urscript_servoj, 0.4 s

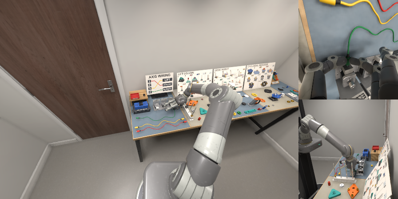R joints 36 61 31 74 -24 72 -138, 676 -86 870, -7 44 -90, -21 87 44, 6, tips 0 -16 158, 30 99 175, 0 13 160, -30 99 175. Torso joints 782. Camera 21 157 1654, 71 0 -71, 1 -100 0
servoj([0.6336, 1.0661, 0.5403, 1.2970, -0.4149, 1.2496, -2.4052])
rq_move(246)
set_thumb([0.000, -0.016, 0.158])
set_index([0.030, 0.099, 0.175])
set_middle([0.000, 0.013, 0.160])
set_ring([-0.030, 0.099, 0.175])
set_torso([0.782])

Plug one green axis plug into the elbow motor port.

servoj([0.6104, 1.0884, 0.5355, 1.2420, -0.4248, 1.2792, -2.4079])
rq_move(255)
set_thumb([0.000, -0.002, 0.149])
set_index([0.030, 0.100, 0.175])
set_middle([0.000, -0.009, 0.146])
set_ring([-0.030, 0.100, 0.175])
